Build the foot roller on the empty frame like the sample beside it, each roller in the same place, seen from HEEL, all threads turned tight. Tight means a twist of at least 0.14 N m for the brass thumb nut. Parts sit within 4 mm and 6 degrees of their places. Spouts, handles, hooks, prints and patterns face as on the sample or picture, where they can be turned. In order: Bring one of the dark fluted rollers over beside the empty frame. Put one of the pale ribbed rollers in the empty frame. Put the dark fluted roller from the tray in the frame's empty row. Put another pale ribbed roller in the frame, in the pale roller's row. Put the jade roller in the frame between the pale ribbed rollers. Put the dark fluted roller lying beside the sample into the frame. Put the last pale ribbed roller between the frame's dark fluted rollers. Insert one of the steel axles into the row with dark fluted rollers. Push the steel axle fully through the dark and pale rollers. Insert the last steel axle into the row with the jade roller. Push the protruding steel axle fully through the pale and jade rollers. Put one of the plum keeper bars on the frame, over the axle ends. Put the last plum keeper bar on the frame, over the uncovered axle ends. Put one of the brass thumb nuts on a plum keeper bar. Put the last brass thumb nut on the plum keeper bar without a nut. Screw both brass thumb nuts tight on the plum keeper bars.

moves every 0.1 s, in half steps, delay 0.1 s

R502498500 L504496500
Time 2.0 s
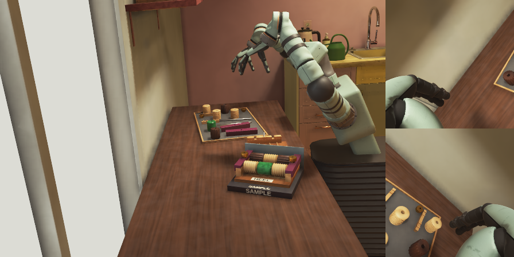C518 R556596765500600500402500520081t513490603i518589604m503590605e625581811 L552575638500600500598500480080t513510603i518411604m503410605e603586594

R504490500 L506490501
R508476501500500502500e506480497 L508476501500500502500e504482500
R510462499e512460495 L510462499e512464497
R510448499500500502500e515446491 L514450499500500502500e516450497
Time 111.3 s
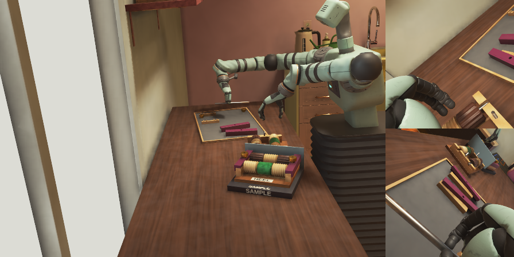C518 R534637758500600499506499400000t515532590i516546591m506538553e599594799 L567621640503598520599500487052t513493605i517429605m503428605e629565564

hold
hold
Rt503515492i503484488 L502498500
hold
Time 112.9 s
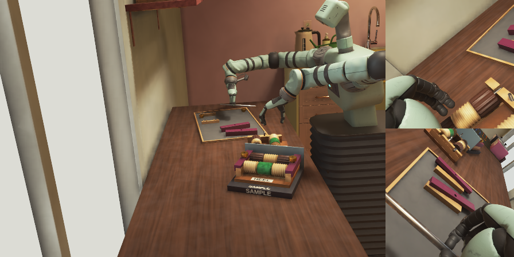C518 R541638745500600501476501403000t515532590i516546591m506538553e605594808 L566623625503598521599500487052t513494605i518428605m503428605e643564565

R545502410498556500500 L494506418
R546502412498554500500 L497504444
R546502412498554500500 L498500466
R545502410498556500500 L500498486
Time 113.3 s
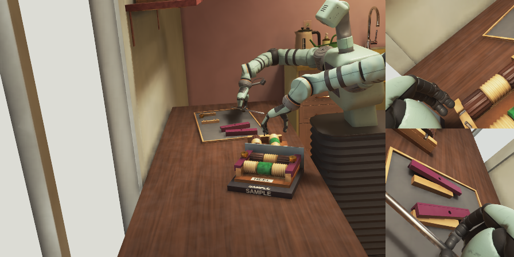C518 R551639725501600501438501422000t515532590i516546591m506538553e602589806 L565625607503598521599500487052t513494605i518428605m503428605e651563565

R543502410498558500500
R544500412498558500500
R544500412498556500500
R546500412498556500500
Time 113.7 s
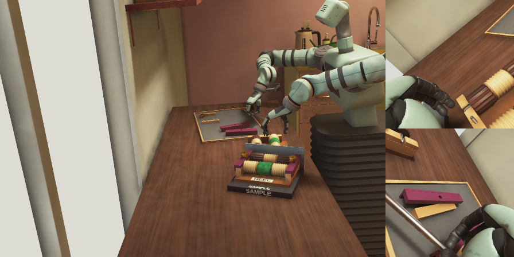C518 R560640705501600501411501455000t515532590i516546591m506538553e590588789 L564626605503598521599500487052t513494605i518428605m503428605e652563565

R546502414500556500500
R541502421500552502500
R536500431500546502500
R528498450498534500500
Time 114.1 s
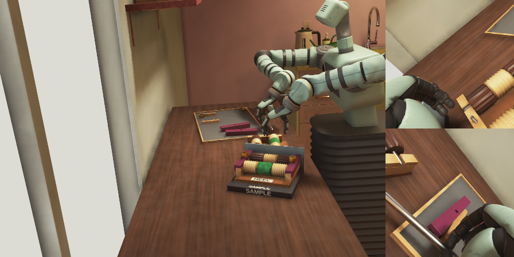C518 R569642686500600501400500494000t515532590i516546591m506538553e581583760 L564626605503598521599500487052t513494605i518428605m503428605e652563565

R518496470498522500500i504484487
R509496489 L502496504
hold
hold
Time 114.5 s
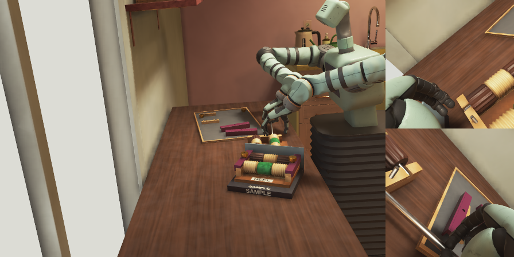C518 R573642677500600500401500513000t515532590i516546591m506538553e582578745 L564626605503598521599500487052t513494605i518428605m503428605e652563565

hold
R502506500492500501500 L504504514495500505500
R502514500486498502500 L507512527489498511500
R500518504484496502500 L512522545482498518500
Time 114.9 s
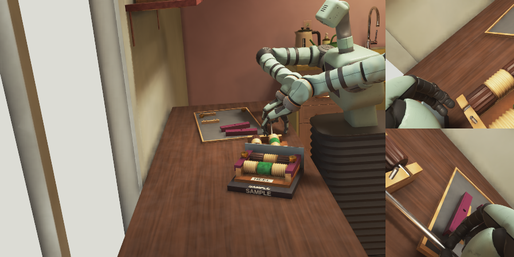C518 R573643677500600498401500512000t515532590i516546591m506538553e582579746 L565626606501598519599501487052t513494605i518428605m503428605e651562565

R502520504484496502500 L513526557479498523500
R502516502 L507522543486498518500
R502508500496500500500 L503520522493498511500
R502504498 L503520512495500507500
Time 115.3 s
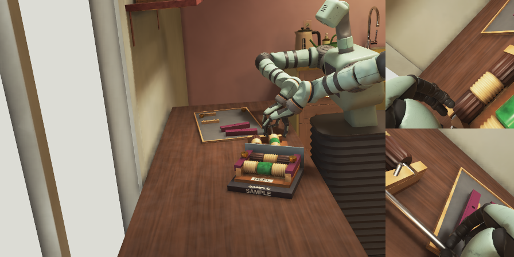C518 R573647677499599488401500510000t515532590i516546591m506538553e581586751 L566632615488599506598513488052t513494605i518428605m503428605e647564564

R502504498 L505518509497500504500
R502504500 L503518512497498504500e477518495
R502502498 L503524512497500504500e475520497
R501500490 L503534508e468510502
